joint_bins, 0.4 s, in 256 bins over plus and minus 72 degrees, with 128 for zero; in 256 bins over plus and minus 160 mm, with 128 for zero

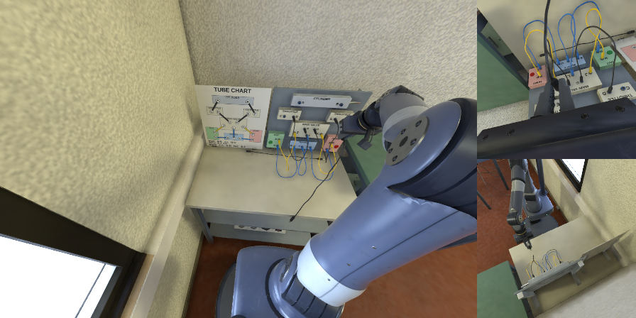R joints 28 19 82 17 54 -36, 534 -190 1083, 48 1 -88, -2 100 0, 11. Torso joints 463. Camera 18 162 1486, 66 7 -75, 11 -99 0

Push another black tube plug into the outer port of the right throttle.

138 156 92 131 139 120 0 128
